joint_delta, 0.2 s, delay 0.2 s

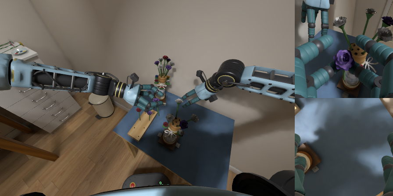R joints 119 74 -124 125 -98 66 -53, 452 -270 221, 30 8 -95, 26 -97 0, 112, tips 18 -65 131, 19 65 131, -19 64 131, -19 -65 131. L joints 118 31 -135 111 35 37 146, 385 -68 311, -20 -94 -29, -98 20 3, 28, tips 19 22 131, 19 -22 131, -19 -8 128, -19 9 128. Torso joints 756. Base. Camera 129 -7 650, 63 -5 -78, -7 -100 0

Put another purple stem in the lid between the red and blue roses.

R500501500500500500500500t500500500i500501500m500501500r500500500 L478381543360459691555501i500500500m500503499r500497498 B500500500
